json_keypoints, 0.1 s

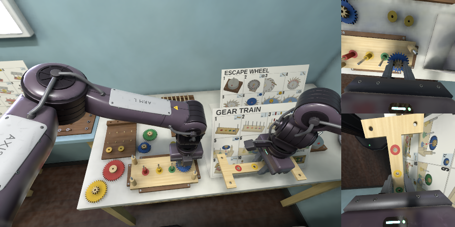R 318 -334 143, -1 0 -100, 100 0 -1, 29. L 386 -88 73, 0 0 -100, 0 -100 0, 27. Base. Head -6 49. Camera 133 -11 668, 65 -7 -75, -10 -99 0
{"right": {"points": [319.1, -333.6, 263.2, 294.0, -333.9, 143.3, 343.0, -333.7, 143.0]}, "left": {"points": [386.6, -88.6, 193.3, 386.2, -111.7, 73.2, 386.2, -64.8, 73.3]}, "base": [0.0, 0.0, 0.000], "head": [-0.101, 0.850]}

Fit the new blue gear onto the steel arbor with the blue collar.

{"right": {"points": [319.1, -334.1, 263.2, 298.9, -334.4, 143.3, 338.0, -334.2, 143.1]}, "left": {"points": [386.6, -88.5, 175.8, 386.5, -107.0, 55.8, 386.5, -69.9, 55.8]}, "base": [0.1, -0.2, 0.000]}
